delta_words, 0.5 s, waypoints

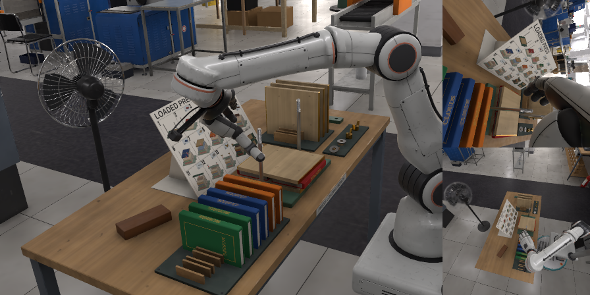R 18 497 1088, 59 79 17, -36 8 93, 136, tips 22 -43 156, 30 175 157, 6 176 158, -18 177 153, -42 172 125. Base. Camera 762, -3 41 91, 100 8 0

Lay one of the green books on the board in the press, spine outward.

R left 103 down 97 near 102 tipaway 16 ccw 23 tipright 15t500500500m500500499r500500500l500500500 B500500500
